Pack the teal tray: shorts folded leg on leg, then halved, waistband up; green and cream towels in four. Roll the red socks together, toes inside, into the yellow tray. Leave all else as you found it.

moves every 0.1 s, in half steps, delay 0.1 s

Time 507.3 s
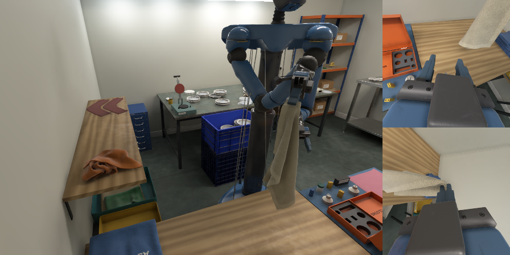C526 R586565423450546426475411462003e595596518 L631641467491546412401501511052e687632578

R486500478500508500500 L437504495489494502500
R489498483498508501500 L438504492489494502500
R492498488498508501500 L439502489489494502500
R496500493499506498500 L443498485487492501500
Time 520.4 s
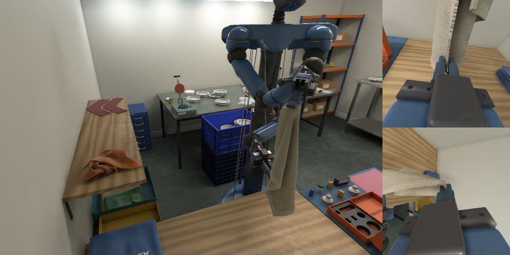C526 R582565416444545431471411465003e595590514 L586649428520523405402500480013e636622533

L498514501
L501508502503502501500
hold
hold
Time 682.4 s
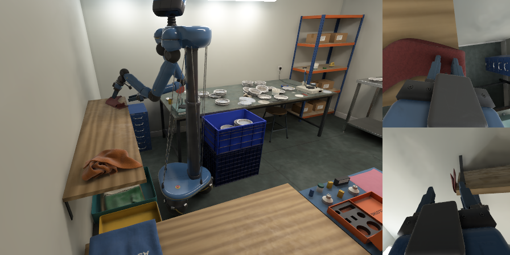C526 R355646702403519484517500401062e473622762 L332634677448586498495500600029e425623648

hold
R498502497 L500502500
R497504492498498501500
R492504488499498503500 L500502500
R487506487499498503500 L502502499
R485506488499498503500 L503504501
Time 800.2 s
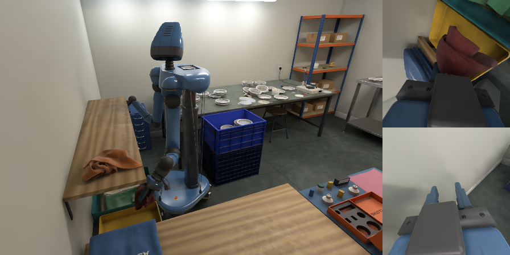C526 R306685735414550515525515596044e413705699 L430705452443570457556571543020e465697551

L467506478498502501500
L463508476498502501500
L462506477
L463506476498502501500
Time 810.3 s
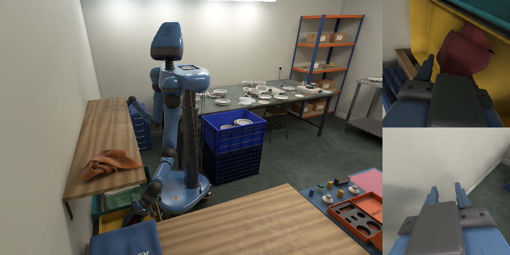C526 R306685735414550515525515596044e413705699 L413736442442572462561569539059e458692543

L496498498500500500505
L495496496
L496496498
L496496498
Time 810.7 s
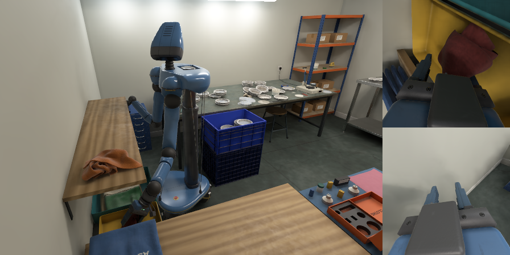C526 R306685735414550515525515596044e413705699 L412735441442572462561569539070e458692542

hold
L497498499
L500498500500500500503
hold
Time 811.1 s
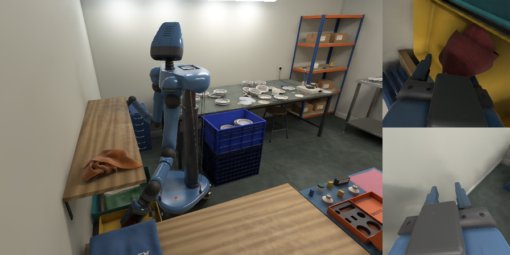C526 R306685735414550515525515596044e413705699 L412734441442572462561569539070e458691542

hold
hold
hold
hold
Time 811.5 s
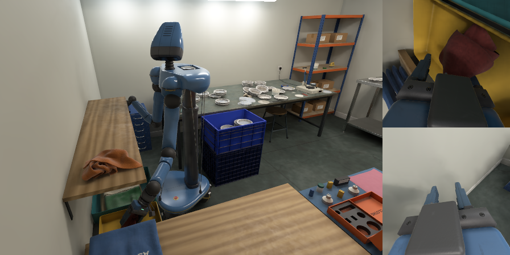C526 R306685735414550515525515596044e413705699 L412734441442572462561569539073e458691542

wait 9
L501498502
L504496502
L508494505
L510492505
L512492507
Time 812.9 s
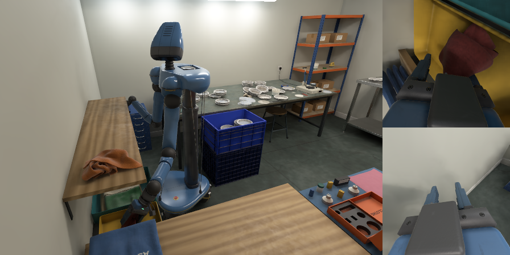C526 R306685735414550515525515596044e413705699 L413734441442572462561569539073e458692543

L510492508
L509492506
L510492505
L512494507
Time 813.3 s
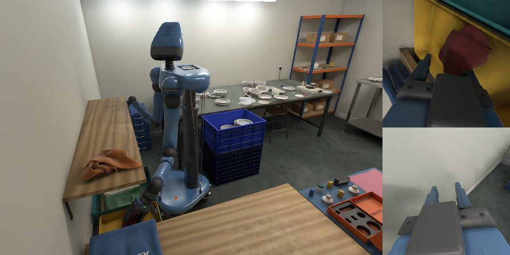C526 R306685735414550515525515596044e413705699 L415732443442572462561569539073e459693544

L512492507
L508492505
L504496502
L503498501
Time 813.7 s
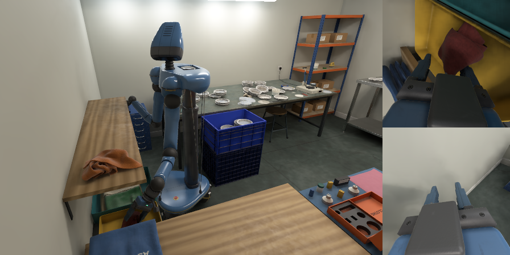C526 R306685735414550515525515596044e413705699 L417730444442572462561569539073e460694546

hold
hold
hold
L504496502
L509492506
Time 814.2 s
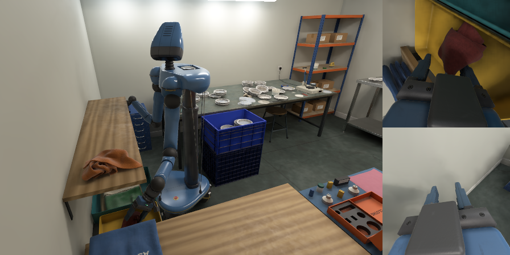C526 R306685735414550515525515596044e413705699 L417730444442572462561569539073e460694546

L513488509
L518486510500502500500
L518484510
L515482509
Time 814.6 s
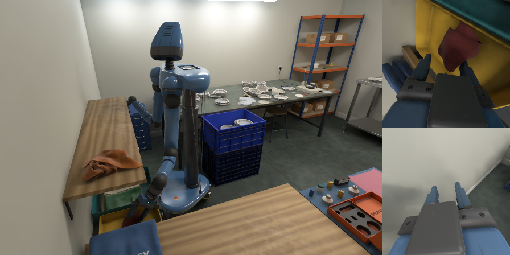C526 R306685735414550515525515596044e413705699 L421727446441572463561569538073e461695547

L514482510
L515480509
L514478507502500499500
L512478507
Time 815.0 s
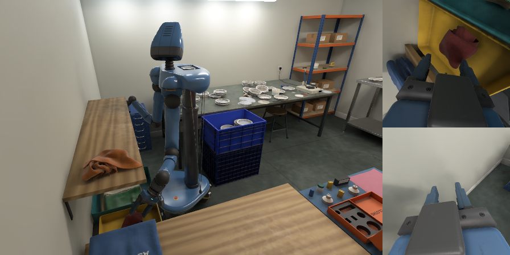C526 R306685735414550515525515596044e413705699 L424723448442572463561569538073e462695549

L510476508
L510478508502500499500
L507476507
L507476507
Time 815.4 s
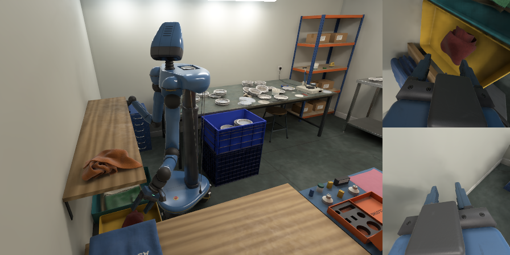C526 R306685735414550515525515596044e413705699 L426718450442573463562568539073e463696549

L505476508501498497500
L504476507501496497500
L503476508
L503478508502498499500
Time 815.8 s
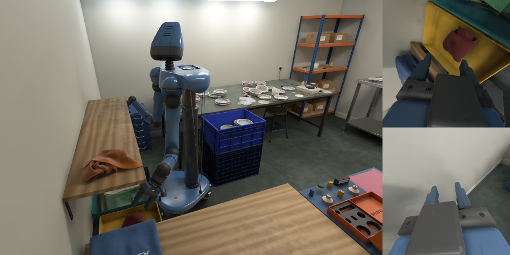C526 R306685735414550515525515596044e413705699 L427713452444574463562567541073e463696549

L502480506
L500486504500498500500
L501492502
hold
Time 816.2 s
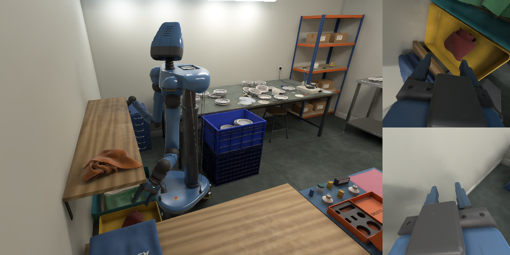C526 R306685735414550515525515596044e413705699 L428709453445574462561567542073e463696549

hold
hold
L505496504501498502500
L512494511501494502505
L521492518501490502500
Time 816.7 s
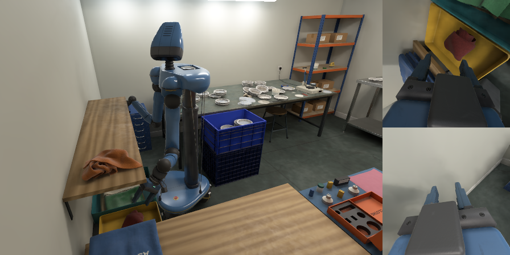C526 R306685735414550515525515596044e413705699 L428708453445574462560567543073e463696549

L527488523502488503509
L528486525502488503500
L527486523504488502504
L527486523505486504500
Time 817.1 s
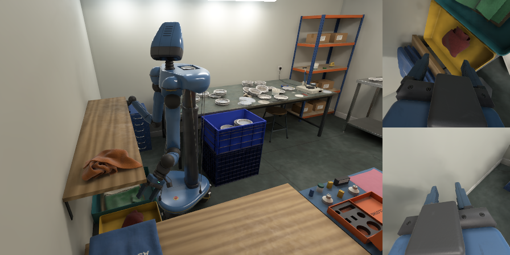C526 R306685735414550515525515596044e413705699 L434706459447573458555568549086e465698554

L527486523503484505503
L527484523503484505500
L527482523503482505504
L527482523503480505500
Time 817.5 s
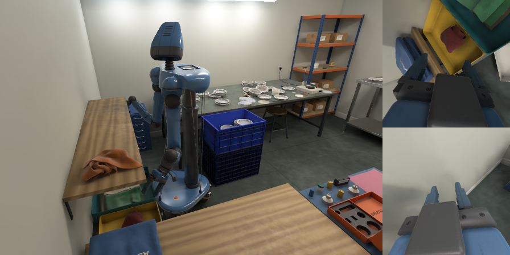C526 R306685735414550515525515596044e413705699 L440702464450573453546568557093e466700559

L524482523503482505500
L519484519503486505500
L513490513502490503500
L506494506501494502500
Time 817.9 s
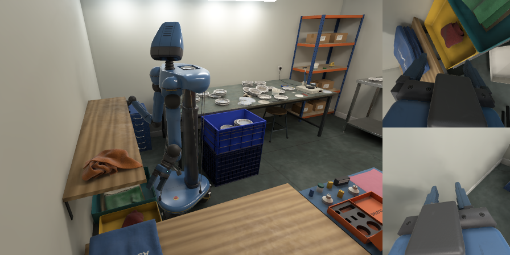C526 R306685735414550515525515596044e413705699 L445699469453572449535568564093e467702564

hold
L500500500
hold
R500500500500500500506
L508494505
R500500500500500500516 L517488508499498503500
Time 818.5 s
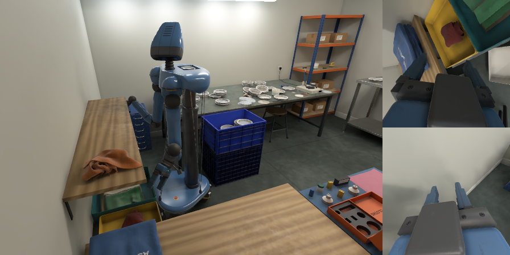C526 R306685735414550515525515596044e413705699 L445698469454572448534568565093e467702565

L526482512499496506500
R501500502500500500525 L534478516498494508500
L536476519498494508500
R500498500500500500510 L536476519498496508500
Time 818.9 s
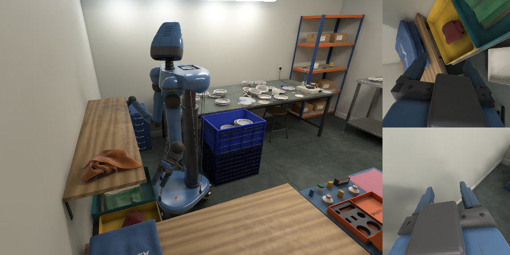C526 R306685735414550515525515596070e413705699 L451695472452570446529570565093e469702566

L536478519497496509500
R500500500500500500510 L536480519498496511500
L535478521498496511500
R500500500500500500504 L535480521497496509500
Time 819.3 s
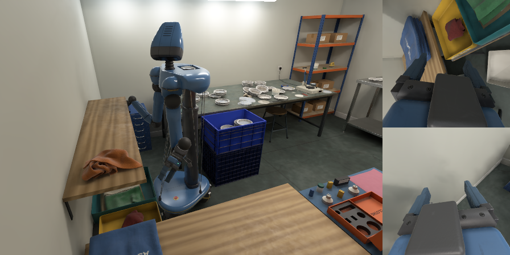C526 R306685735414550515525515596090e413705699 L459690476449565443522574564093e472703569

L528484518498496508500
L519488514
L509494506499498503500
L503498501
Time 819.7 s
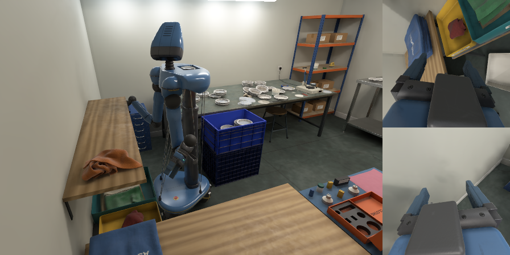C526 R306685735414550515525515596094e413705699 L465686480447561441516576564093e473703571

L500500500500500500500
hold
hold
hold
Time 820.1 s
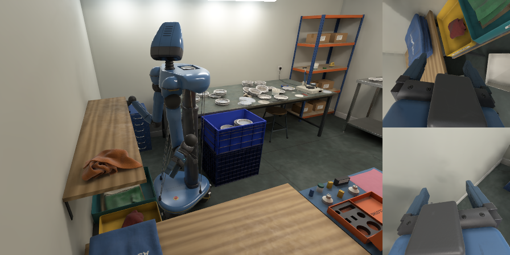C526 R305685735415550515525515596094e413705699 L465686481447560440515576563093e473703571

hold
hold
hold
hold
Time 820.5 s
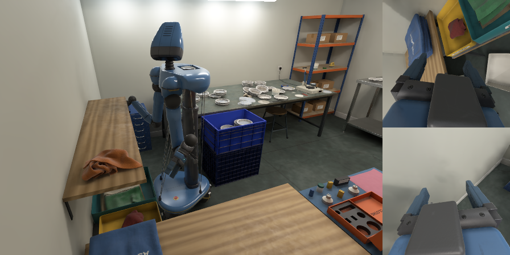C526 R306685735414550515525515596094e413705699 L465686481447560440515576563093e473703571

done
